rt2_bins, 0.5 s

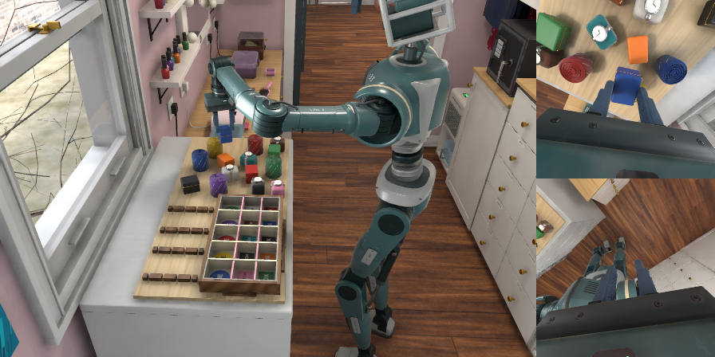R 289 -250 426, 1 0 -100, -1 -100 0, 30. L 534 270 136, 1 -1 -100, 71 70 0, 39. Base. Camera -217 1388 843, 39 -73 -56, -89 -47 0

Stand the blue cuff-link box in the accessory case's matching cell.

0 128 128 128 128 128 128 184 55 191 128 128 128 107 174 128 128 128
